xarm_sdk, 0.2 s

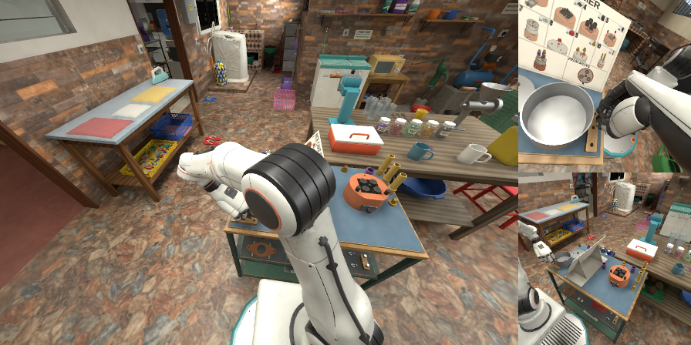R 413 279 102, 12 -8 -99, -30 -95 4, 6, tips 21 53 176, 34 83 178, 9 78 177, -14 61 79, -31 59 73. Base. Camera 22 169 730, 70 9 -71, 13 -99 0
arm.set_servo_cartesian([413.3, 279.4, 101.7, 177.8, -7.9, -17.0])
arm.set_gripper_position(39)
arm.move_thumb(21.3, 52.9, 176.3)
arm.move_index(33.9, 82.8, 178.3)
arm.move_middle(8.7, 78.3, 177.1)
arm.move_ring(-14.1, 61.3, 79.5)
arm.move_little(-31.0, 59.4, 72.5)
base.move(0.0, 0.0, 0.0)

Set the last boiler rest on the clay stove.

arm.set_servo_cartesian([424.7, 249.1, 141.0, 176.6, -7.9, -15.3])
arm.set_gripper_position(0)
arm.move_thumb(23.3, 65.9, 172.3)
arm.move_index(32.7, 74.7, 175.4)
arm.move_middle(8.7, 74.3, 175.1)
arm.move_ring(-14.3, 61.7, 79.1)
arm.move_little(-30.2, 58.9, 73.1)
base.move(0.0, 0.2, 0.0)
